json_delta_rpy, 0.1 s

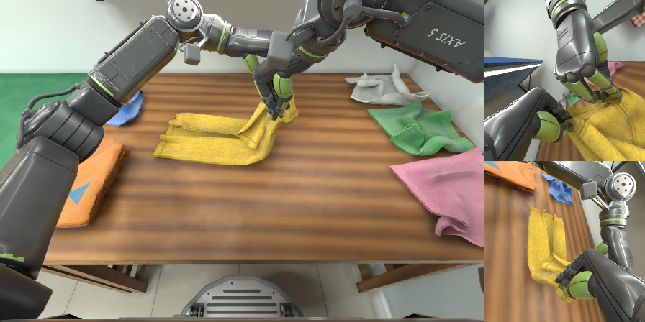R 423 -72 141, -2 -21 -98, 69 70 -16, 0, tips 11 45 123, 22 48 125, 2 49 125, -13 47 122, -28 49 109. L 529 -82 142, 2 -50 -87, 6 86 -50, 0, tips 14 -37 125, 22 -52 126, 2 -52 126, -13 -47 122, -28 -49 109. Base. Head 0 52. Camera 98 -1 399, 62 0 -78, 0 -100 0

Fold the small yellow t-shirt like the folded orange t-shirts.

{"right": {"position": {"x": 0.8, "y": 8.2, "z": 5.7}, "rotation": {"roll": -0.8, "pitch": 0.1, "yaw": 0.0}}, "left": {"position": {"x": 0.9, "y": 7.0, "z": 5.6}, "rotation": {"roll": -0.8, "pitch": 0.0, "yaw": 0.0}}}
